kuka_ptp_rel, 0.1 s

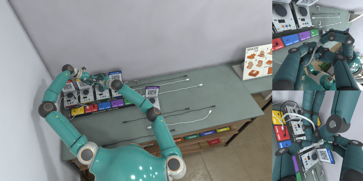R joints 112 1 -48 50 -120 52 -127, 592 329 304, 45 70 -55, 76 2 65, 25, tips 0 -22 130, 12 21 130, -12 20 130. L joints 137 87 -121 72 -23 71 -81, 573 335 319, 24 -64 -73, 11 -73 68, 0, tips 0 7 144, 12 -10 147, -12 0 144. Torso joints 438. Base. Camera -234 -90 1388, 59 10 -80, 16 -99 -1

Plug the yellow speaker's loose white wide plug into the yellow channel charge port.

L: PTP_REL {A1 -0.02, A2 -0.06, A3 0.00, A4 -0.04, A5 0.02, A6 -0.01, A7 0.01}
SET_base({forward 0.5, left -2.6, turn_left 0.34})
